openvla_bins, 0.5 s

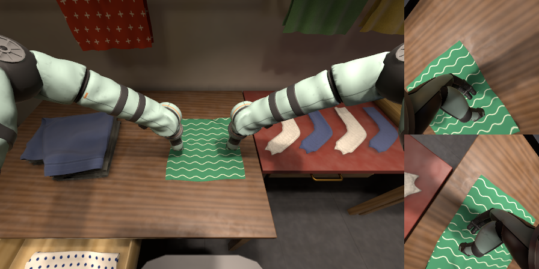R 118 9 645, 9 -24 97, -29 92 26, 30, tips 12 18 105, 18 61 105, 4 61 105. L -99 11 645, -10 -24 97, -29 -92 -26, 30, tips 13 -18 105, 18 -61 105, 4 -61 105. Base. Head 0 41. Camera 1330, 0 -63 -78

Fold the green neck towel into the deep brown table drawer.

125 116 132 127 140 195 101 128 128 128 128 129 128 128 129 128 131 116 132 127 117 58 99 128 128 128 128 127 128 128 127 128 128 128 128 128 128
